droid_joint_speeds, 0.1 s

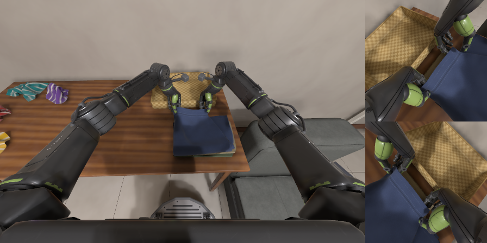R joints 67 16 -54 50 65 -87 6, 581 -122 839, -52 0 -86, 78 40 -47, 35, tips 15 25 123, 21 76 126, 4 74 126, -13 66 121, -29 67 110. L joints 71 10 -68 52 73 -80 22, 568 32 840, -52 -5 -86, -81 34 47, 0, tips 13 -41 122, 21 -54 126, 4 -55 126, -14 -57 123, -29 -59 110. Torso joints 390. Base. Head 0 52. Camera 100 -1 1351, 61 0 -79, 0 -100 0

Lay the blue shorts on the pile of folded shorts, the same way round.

[0.00, 0.00, 0.00, 0.00, 0.00, 0.00, 0.00, 0.67, 0.004, 0.013, 0.011, 0.002, -0.021, -0.004, -0.002, -0.021, -0.004, 0.000, 0.000, 0.000, 0.010, 0.023, 0.002, 0.00, 0.00, 0.00, 0.00, 0.00, 0.00, 0.00, 0.66, 0.008, 0.028, -0.006, -0.006, -0.037, -0.021, 0.002, -0.050, -0.015, 0.000, 0.000, 0.000, 0.012, 0.010, -0.002, 0.000, 0.000, 0.000, 0.00, 0.00, 0.00]
